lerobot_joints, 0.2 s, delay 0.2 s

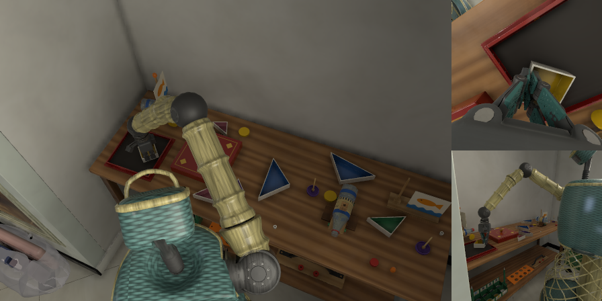R joints 124 -16 32 84 -27 -41 123, 739 208 793, 2 2 -100, 95 31 3, 3. Torso joints 559. Camera -337 -193 2309, 57 3 -82, -6 -100 -8
{"j1.pos": 123.6, "j2.pos": -16.2, "j3.pos": 31.5, "j4.pos": 84.1, "j5.pos": -27.3, "j6.pos": -41.3, "j7.pos": 123.4, "grip.pos": 3, "t1.pos": 558.5}

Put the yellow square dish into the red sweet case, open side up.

{"j1.pos": 122.6, "j2.pos": -15.8, "j3.pos": 31.8, "j4.pos": 84.1, "j5.pos": -29.1, "j6.pos": -41.0, "j7.pos": 124.6, "grip.pos": 0, "t1.pos": 559.1}
